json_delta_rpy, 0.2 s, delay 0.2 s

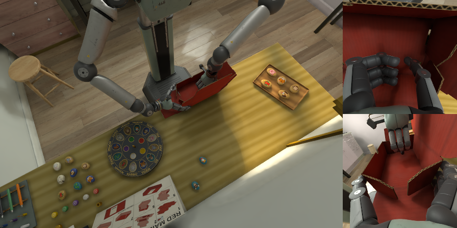R 427 -113 47, 0 97 -23, 99 -3 -13, 126, tips 0 -84 139, 23 88 138, 0 85 140, -23 83 141. L 443 54 28, -1 -4 -100, 3 100 -4, 12, tips 0 19 151, 23 -11 109, 0 -11 108, -23 -11 108. Base. Camera 804 -359 976, -31 13 -94, 49 87 -4

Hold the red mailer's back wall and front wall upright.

{"right": {"thumb": {"thumb_x": 0.0, "thumb_y": 1.8, "thumb_z": 0.3}, "index": {"index_x": 0.0, "index_y": -1.1, "index_z": 0.6}, "middle": {"middle_x": 0.0, "middle_y": -1.1, "middle_z": 0.5}, "ring": {"ring_x": 0.0, "ring_y": -2.8, "ring_z": 1.5}}, "left": {"grip": 0.00, "thumb": {"thumb_x": 0.0, "thumb_y": -5.1, "thumb_z": -2.4}}}
